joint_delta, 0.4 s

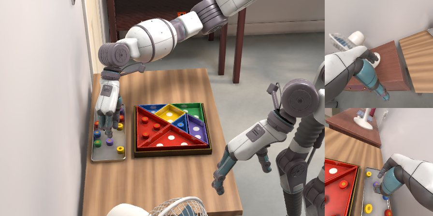R joints 44 31 -34 74 64 -61 -33, 770 -206 68, 0 4 -100, 67 74 3, 16, tips 21 33 153, 23 84 155, 9 54 93. L joints 34 61 -32 123 41 -75 45, 591 317 247, 0 0 -100, -100 0 0, 119, tips 21 13 152, 30 -130 154, 6 -130 154. Torso joints 568. Base. Camera 1117 1041 1132, -31 -73 -61, -91 40 -1

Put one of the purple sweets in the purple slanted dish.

R502486498471483528493499t500500500i500500500m500500500 L499500501500501501500500t500500500 B500500500
